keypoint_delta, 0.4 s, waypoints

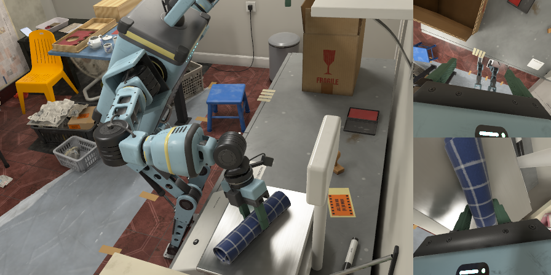R 32 789 697, 22 95 -22, 67 -31 -67, 46. L 243 502 1483, 0 100 0, -24 0 -97, 110. Base. Camera 921, -7 59 80, 99 12 0

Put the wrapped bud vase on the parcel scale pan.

R501500499483507517513495487 B500500500
